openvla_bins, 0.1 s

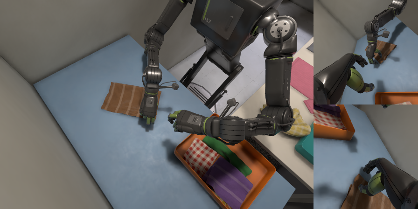R -25 59 859, -6 45 89, -15 88 -45, 44, tips 15 18 124, 24 76 125, 6 77 125, -10 40 66, -21 39 59. L 98 81 674, -17 40 90, 85 52 -7, 63, tips 15 -8 124, 23 -86 125, 7 -86 125, -10 -40 66, -21 -39 60. Base. Camera 830, 5 -46 -88

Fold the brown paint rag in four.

128 128 131 128 128 128 90 128 133 127 128 126 128 128 126 128 128 128 126 128 128 128 128 128 128 128 128 128 168 128 128 128 128 128 128 128 128 128 128 128 128 128 128 128 128 128 128
